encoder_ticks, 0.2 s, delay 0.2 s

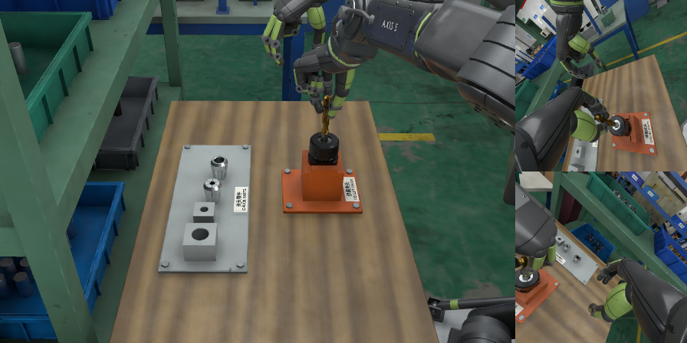R joints 105 23 -79 95 -97 76 -137, 493 22 207, -3 3 -100, 84 54 -1, 48, tips 15 15 124, 23 78 125, 7 78 125, -10 40 66, -21 39 59. L joints -24 134 41 126 113 -39 24, 396 135 184, 0 -1 -100, -77 64 0, 5, tips 15 -36 124, 24 -54 125, 6 -56 125, -10 -42 58, -21 -40 53. Torso joints 305. Base. Camera 191 888 655, 32 -72 -62, -92 -40 0
3242,2305,1144,3125,943,2912,493,48,15,15,124,23,78,125,7,78,125,-10,40,66,-21,39,59,1776,3574,2513,3477,3338,1605,2318,5,15,-36,124,24,-54,125,6,-56,125,-10,-42,58,-21,-40,53,305,0,0,2048

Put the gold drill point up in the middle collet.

3155,2290,1195,3076,1049,2846,364,62,15,8,124,23,86,125,7,86,125,-10,40,66,-21,39,59,1787,3570,2530,3464,3367,1579,2301,34,15,-21,124,23,-72,125,6,-72,125,-10,-42,60,-21,-39,57,305,0,0,2048
